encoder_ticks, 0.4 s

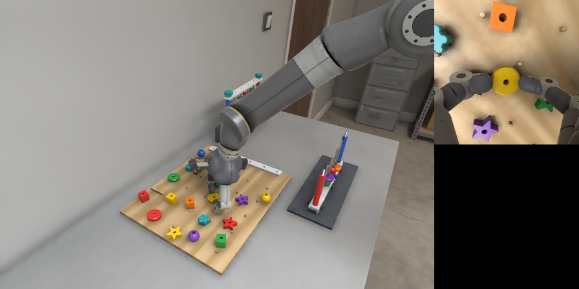R joints 1 57 -3 79 1 37 26, 772 -22 20, 23 4 -97, 68 -72 13, 31, tips 0 -29 157, 30 114 165, 0 25 160, -30 114 165. Torso joints 779. Base. Camera 469 536 595, 40 -76 -52, -88 -47 1
2063,2696,2017,2944,2060,2465,2341,31,0,-29,157,30,114,165,0,25,160,-30,114,165,779,0,0,2048

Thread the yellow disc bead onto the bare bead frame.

2062,2694,2016,2945,2059,2467,2340,16,0,-27,157,30,103,172,0,20,158,-30,106,170,779,0,0,2048
